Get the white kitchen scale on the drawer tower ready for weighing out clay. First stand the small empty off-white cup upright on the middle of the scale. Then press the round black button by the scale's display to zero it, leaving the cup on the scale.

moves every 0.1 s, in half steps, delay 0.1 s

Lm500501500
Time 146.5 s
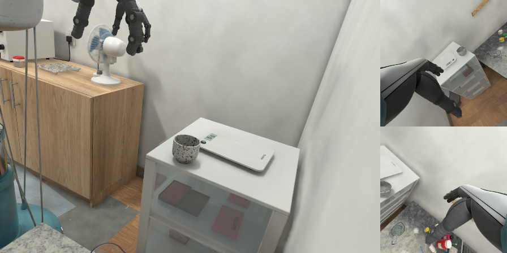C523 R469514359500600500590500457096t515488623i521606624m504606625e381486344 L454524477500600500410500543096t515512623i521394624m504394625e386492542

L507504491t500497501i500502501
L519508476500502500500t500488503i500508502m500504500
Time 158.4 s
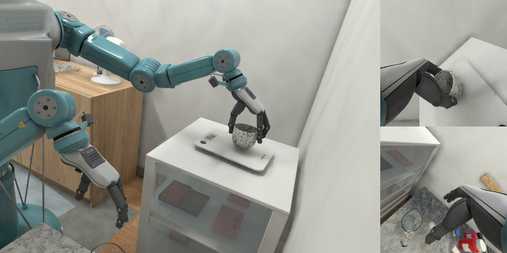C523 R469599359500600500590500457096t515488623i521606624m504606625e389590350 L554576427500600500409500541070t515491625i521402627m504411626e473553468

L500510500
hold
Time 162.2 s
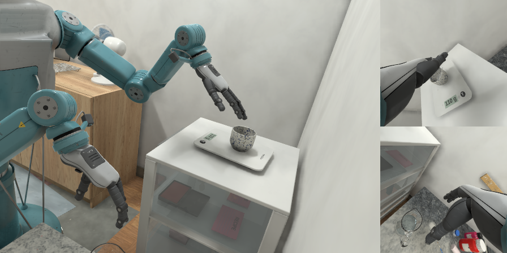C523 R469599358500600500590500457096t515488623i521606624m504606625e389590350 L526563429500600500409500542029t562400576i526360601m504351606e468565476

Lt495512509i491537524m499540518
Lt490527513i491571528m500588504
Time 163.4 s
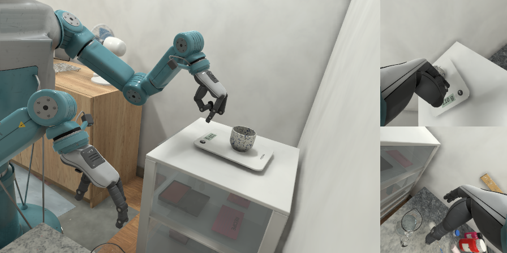C523 R469599359500600500590500457096t515488623i521606624m504606625e389590350 L525572429500600500409500542000t521456580i518451625m506456574e465570478

L498572500
L500552500
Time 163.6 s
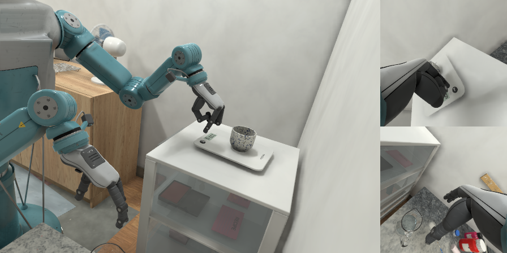C523 R469599359500600500590500457096t515488623i521606624m504606625e389590350 L525580429500600500409500542000t521456580i517451625m506456574e461574480

L500534500
L500524500
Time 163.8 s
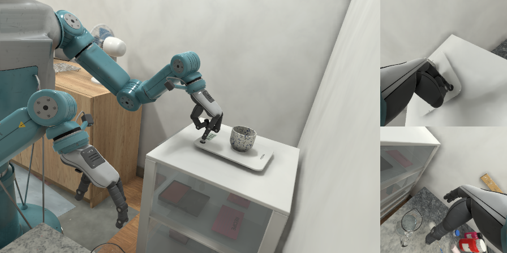C523 R469599358500600500590500457096t515488623i521606624m504606625e389590350 L525583429500600500409500542000t521456580i517452625m506456574e460576480

L500514500
L498510500502498502500
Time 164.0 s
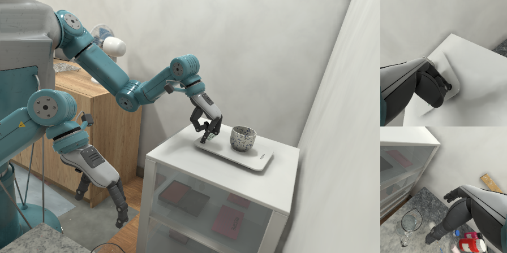C523 R469599359500600500590500457096t515488623i521606624m504606625e389590350 L525585429501600499409501542000t521456580i518453624m506456574e459577481

hold
hold
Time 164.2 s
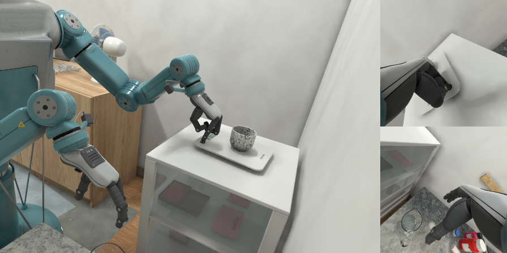C523 R469599359500600500590500457096t515488623i521606624m504606625e389590350 L525585429501600500409501541000t521456580i518453624m506456574e460577481

L498492500i499499500
L496472500
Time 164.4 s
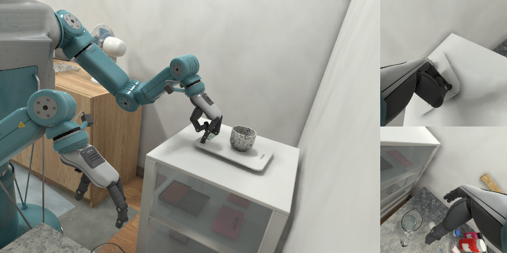C523 R469599359500600500590500457096t515488623i521606624m504606625e389590350 L525584429500600500409500541000t521456580i517453624m506456574e460576480

L490442503
L481420508500502500500
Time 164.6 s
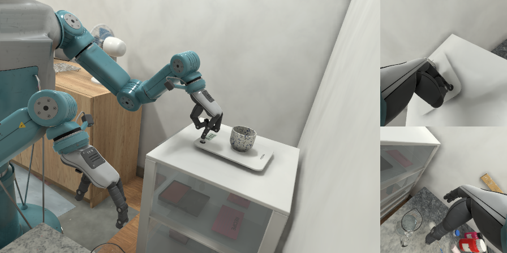C523 R469599358500600500590500457096t515488623i521606624m504606625e389590350 L524578430500600501409500541000t521456580i518454624m506456574e462574480

L468416516i500498501
L456418521e522464517
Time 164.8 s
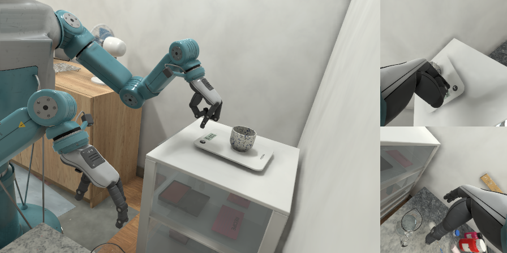C523 R469599358500600500590500457096t515488623i521606624m504606625e389590350 L521569431500600500409500542000t521456580i518454624m506456574e464571480

L450424524500500502500e524456535
L452434522e523454542
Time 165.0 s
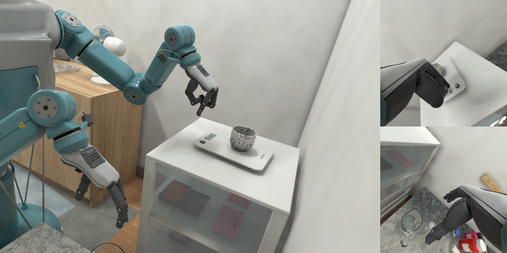C523 R469599359500600500590500457096t515488623i521606624m504606625e389590350 L516561434500600500409500542000t521456580i518452624m506456574e467566483

L462450517e516460536
L473466513e512466531
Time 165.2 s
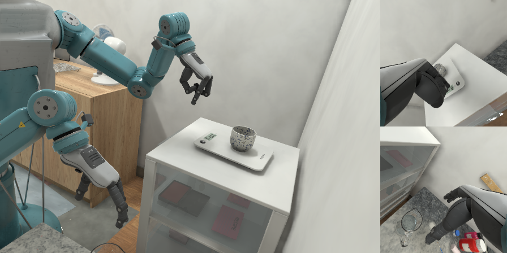C523 R469599359500600500590500457096t515488623i521606624m504606625e389590350 L512556435500600501409500542000t521456580i518452625m506456574e468564485

L485482508e506478519
hold
